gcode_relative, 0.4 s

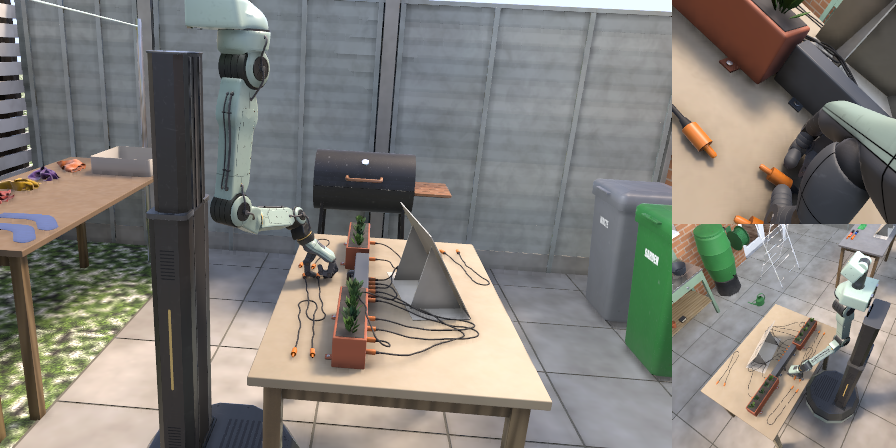R 303 272 0, -9 0 -100, 99 15 -9, 11, tips 22 35 129, 23 78 130, 8 52 90, -13 49 79. Base. Camera 420 -1628 803, -3 95 -30, 100 5 5

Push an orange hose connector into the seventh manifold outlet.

G91 G1 X0.0 Y0.0 Z0.0 A0.0 B0.0 C0.0 S8.9
M100 (thumb) -0.3 3.0 0.0
M100 (index) 0.5 -2.9 0.1
